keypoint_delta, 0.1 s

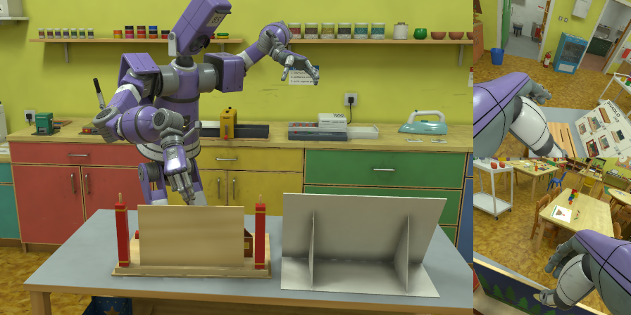R -129 460 1285, 30 95 0, -4 1 -100, 26, tips 15 26 124, 24 67 125, 7 67 125, -10 41 66. L 226 192 1757, 2 66 -75, -100 0 -2, 96, tips 15 12 123, 21 -106 124, 4 -106 125, -13 -107 122. Base. Camera 704, 0 27 96, 100 0 0

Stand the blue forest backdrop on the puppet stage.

R500512500499501494499501503t500500500i500500500m500500500r500500500 L500499500500501500500501500 B500500500
